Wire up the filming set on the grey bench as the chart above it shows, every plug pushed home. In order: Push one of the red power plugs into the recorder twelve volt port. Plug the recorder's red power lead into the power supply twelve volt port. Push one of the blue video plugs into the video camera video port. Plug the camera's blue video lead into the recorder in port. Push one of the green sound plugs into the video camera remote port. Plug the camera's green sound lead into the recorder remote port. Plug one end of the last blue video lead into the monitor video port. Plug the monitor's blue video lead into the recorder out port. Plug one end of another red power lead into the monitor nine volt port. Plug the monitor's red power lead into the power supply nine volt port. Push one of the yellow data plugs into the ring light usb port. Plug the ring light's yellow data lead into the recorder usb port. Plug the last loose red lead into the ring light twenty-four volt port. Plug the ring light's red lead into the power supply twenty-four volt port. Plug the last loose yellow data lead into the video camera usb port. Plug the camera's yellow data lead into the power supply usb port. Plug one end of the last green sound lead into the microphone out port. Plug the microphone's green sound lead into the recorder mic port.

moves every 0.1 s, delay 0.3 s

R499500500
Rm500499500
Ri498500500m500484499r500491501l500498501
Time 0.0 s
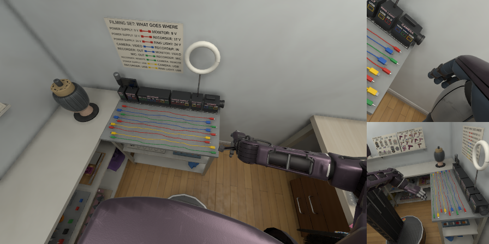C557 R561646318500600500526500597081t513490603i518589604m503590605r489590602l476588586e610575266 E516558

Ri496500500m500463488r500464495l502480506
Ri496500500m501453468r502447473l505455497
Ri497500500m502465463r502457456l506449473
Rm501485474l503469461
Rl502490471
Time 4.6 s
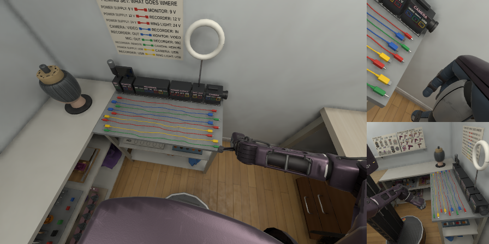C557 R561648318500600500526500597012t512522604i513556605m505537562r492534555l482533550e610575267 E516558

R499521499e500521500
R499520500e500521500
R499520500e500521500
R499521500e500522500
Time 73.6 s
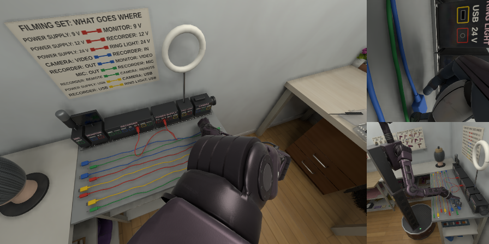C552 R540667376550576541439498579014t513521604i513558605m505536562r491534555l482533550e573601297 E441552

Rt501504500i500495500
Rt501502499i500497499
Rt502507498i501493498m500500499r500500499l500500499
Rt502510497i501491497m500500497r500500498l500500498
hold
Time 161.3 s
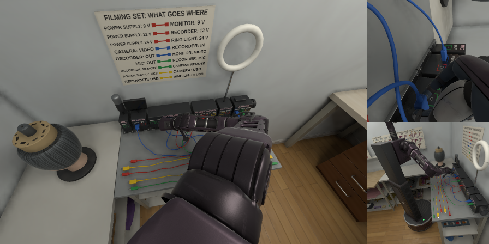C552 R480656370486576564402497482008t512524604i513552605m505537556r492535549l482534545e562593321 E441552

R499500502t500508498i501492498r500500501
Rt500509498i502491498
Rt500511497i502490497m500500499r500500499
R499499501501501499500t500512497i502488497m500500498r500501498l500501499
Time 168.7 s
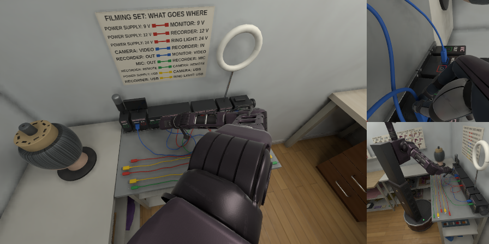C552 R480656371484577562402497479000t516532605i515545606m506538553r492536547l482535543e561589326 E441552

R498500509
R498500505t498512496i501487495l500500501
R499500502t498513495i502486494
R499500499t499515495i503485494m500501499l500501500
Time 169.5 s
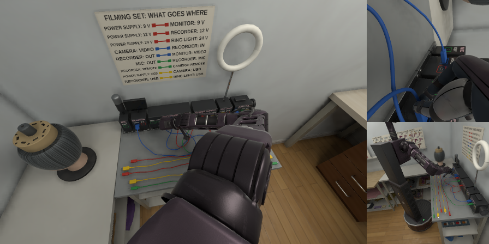C552 R481656370484577562402497479000t515532605i514545606m506537556r492535549l482534545e562589324 E441552

Rt499494500i499508499m499500505l500499503
Rt499494500m499500502
Rt500498500i500502500m500500501r500500502
Rm500499501r500500501l500500501
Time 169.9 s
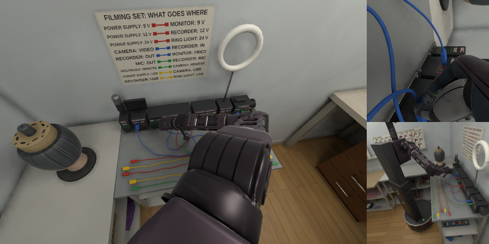C552 R480656369485576563402497479000t513530604i513547605m506537559r492533553l482533547e562590323 E441552

R500497497
R500491495
R501484489
R502477481
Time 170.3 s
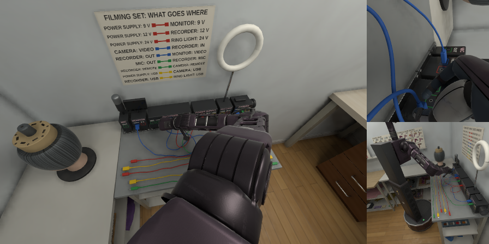C552 R480656369485576563402497479007t513525604i513553605m505537562r492534555l482533549e562590323 E441552

R504475474500496500500t500497500i499504500
R504477471500490500500
R500484472500485500500
R493492478500483500500
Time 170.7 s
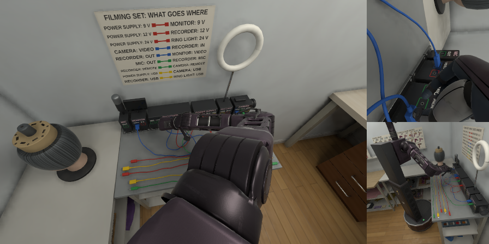C552 R481650365485577562402497479006t513525604i513552605m505536563r492534555l482533550e566588321 E441552

R488497483500481500500
R487499486500481500500
R487500487499482500500
R487500488499484500500
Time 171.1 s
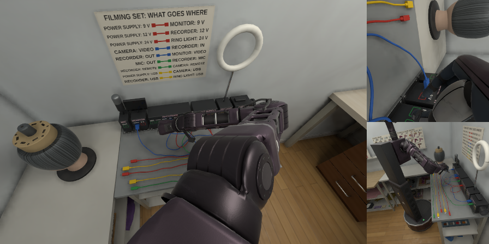C552 R481643354473576559408497461011t513523604i512556605m505536563r492534555l482533550e570578325 E441552

R488500490500485500500
R490500491500487500500
R493500493500489500500
R494500493500489500500
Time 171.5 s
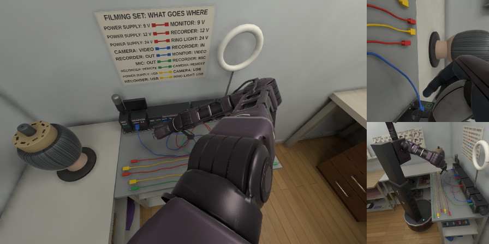C552 R475643348459577549421497439011t513523604i512556605m505536563r492534555l482533550e562567335 E441552

R492500492500488500500
R489501489499485499500
R486501487499482499500
R485501487500481499500
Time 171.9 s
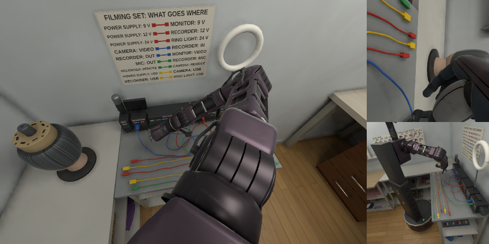C552 R472643345451576543431497427011t513523604i512556605m505536563r492534555l482533550e555562340 E441552

R485502488500481500500
R485501488500481500500
R484500488500481500500
R484500488500481500500
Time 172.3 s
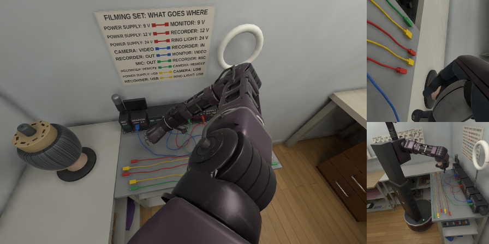C552 R466643340442576529453497412011t513523604i512556605m505536563r492534555l482533550e548563343 E441552

R484501488500481499500
R484501488500481499500
R484501488500482500500
R484500488500482500500
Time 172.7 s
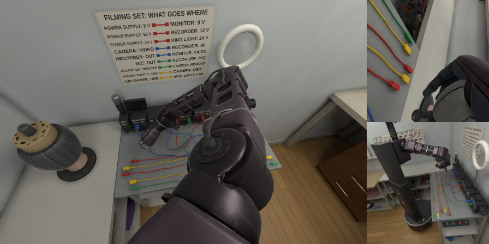C552 R460644335436576512478497402011t513523604i512556605m505536563r492534555l482533550e540566344 E441552

R485500489500483500500
R488500491500486500500
R491500493500490500500
R496500496501495500500
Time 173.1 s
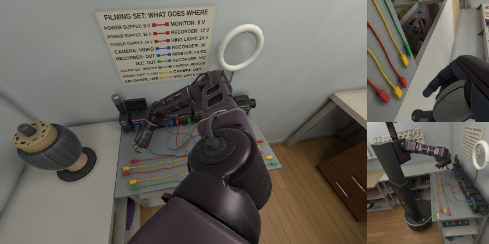C552 R454644329436577494506497400011t513523604i512556605m505536563r492534555l482533550e529570345 E441552

hold
R500499499500500500500
hold
R499500498
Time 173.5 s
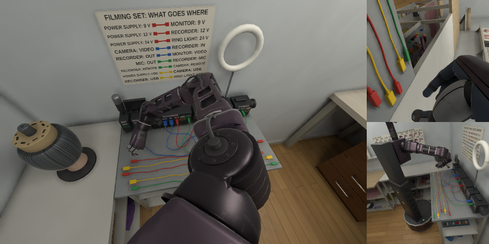C552 R450644326438577484521497402011t513523604i512556605m505536563r492534555l482533550e523572345 E441552

R498509497
R497520496
R495532495
R494540493500501500500
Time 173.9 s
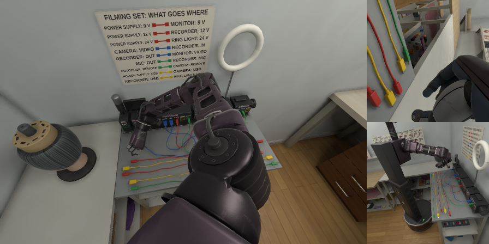C552 R450645326438577484521497402011t513523604i512556605m505536563r492534555l482533550e522572345 E441552

R495538494
R498530496
R499522498
R500516499t500503500i500498500
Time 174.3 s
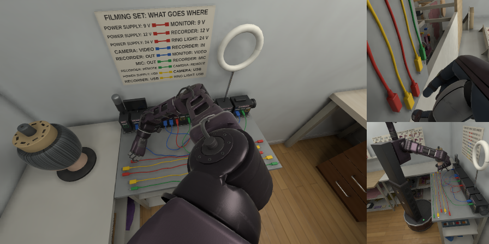C552 R448659324438576484521497402011t513523604i512556605m505536563r492534555l482533550e517580341 E441552

R500509499t500504500i500496500
hold
R500501499t500503500i500496500
Rt501503500i501496500
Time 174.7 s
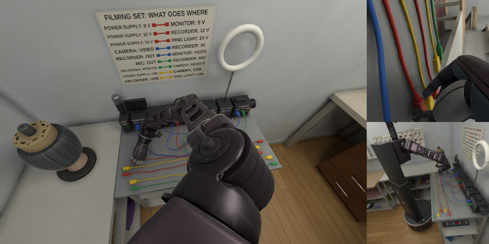C552 R447668324437576484520497402009t513524604i513555605m505536563r492534555l482533550e512587337 E441552

Rt501504500i500496500
Rt501499500i500495500
Rt501500500i500499500
Rt502505499i501495498m500500499r500500499
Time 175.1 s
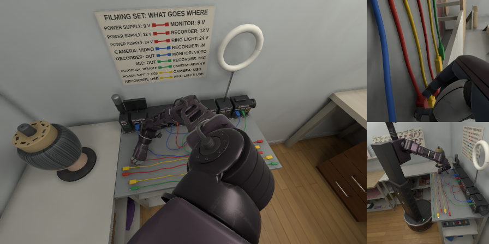C552 R447668324437576485520497402004t511527604i513551605m505536563r492534555l482533550e512588336 E441552

Rt502510497i502492496m500500497r500500497l501500498
hold
Ri501493498m500500497
R500497499t501510497i501490497m500500497r500500498l501500498
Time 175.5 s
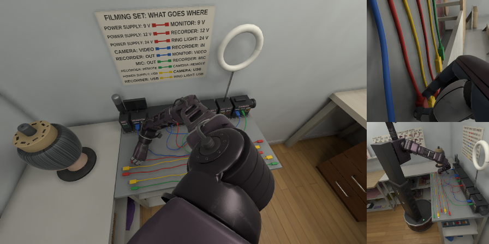C552 R447668324437576485520497402003t512527604i513550605m505536562r492534555l482533550e512588337 E441552

R501487499500501500500t502511497r500500498
R501479499500504500500t501507498i501493498m500500497r500500498l500500498
R504477500501511500500t501504499i501496499r500500498l500500498
R507477499500516500500m500500498r500501498l500501499
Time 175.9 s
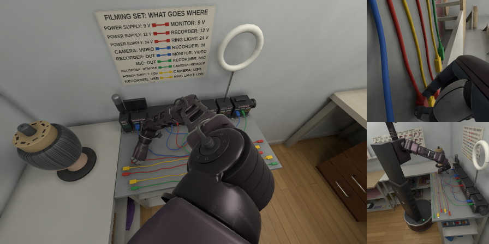C552 R447667324437576485520497402002t512528604i513549605m505536558r492534552l483533547e512587337 E441552

R508477498500518500500t501506498i501494498m500501499
R508479499500519500500t501505499i501495499
R507481501500520500500i500495499
R506484503500520501500
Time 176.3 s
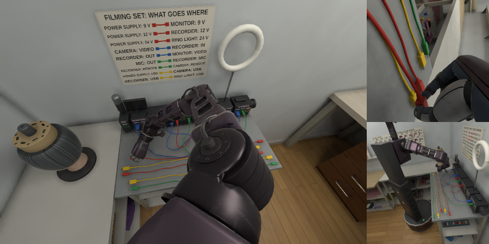C552 R449659324436577494507497400003t512528604i514550605m505537556r492534550l482533545e521580341 E441552

R505486505500520501500m500500501
R504489508500519500500
R502491511500519500500
R501493513500519501500
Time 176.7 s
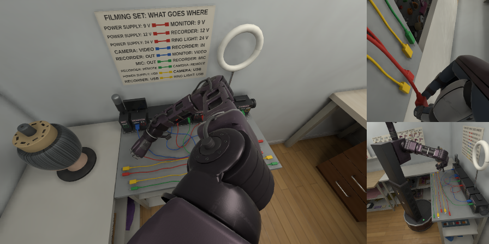C552 R452650326437577515474498403003t512528604i513550606m505537555r492534549l482534545e532573344 E441552

R501495514500519500500
R500497516500519500500
R499498518500520500500
R499500519500520500500
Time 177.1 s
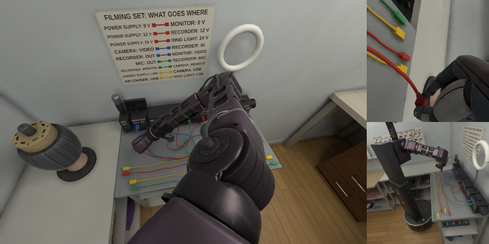C552 R453647332444577531448497414003t512528604i513550606m505537556r492534549l482534545e538570344 E441552

R499500519500520500500
R498501519501519500500t500506498i501494498
R498502520501519500500t500507498i501493498m500500499r500501500
R498504522500520500500t501509497i502492497m500500498r499501499l500501499
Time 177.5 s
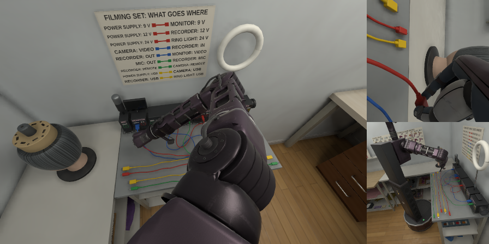C552 R453647339454577544428497430003t512528604i513550606m505537556r492534549l482534545e540570343 E441552

R498506523500520500500t501505499i501496499
R497511523500519500500t502506498i501495498
R495517523501517500500t501507498i500493498
R495519521501512500500t502509497i501492497
